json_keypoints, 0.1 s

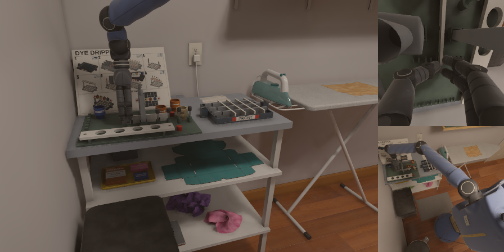R 501 -1007 48, 4 21 -98, 13 97 21, 1, tips 0 -12 176, 15 11 178, -15 11 178. Base. Camera 619 -34 402, -34 -86 -39, -93 37 0
{"arm": {"points": [495.6, -1032.0, 164.9, 499.2, -1017.4, 45.3, 501.9, -997.0, 49.8], "thumb": [0.0, -12.4, 176.2], "index": [15.2, 10.9, 177.8], "middle": [-15.2, 11.4, 177.6]}, "base": [0.0, 0.0, 0.000]}

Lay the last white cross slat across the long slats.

{"arm": {"points": [495.1, -1032.1, 164.7, 498.7, -1016.9, 45.3, 501.3, -997.5, 49.5], "thumb": [0.0, 3.9, 168.9], "index": [15.2, -0.1, 172.8], "middle": [-15.2, 0.2, 172.9]}}
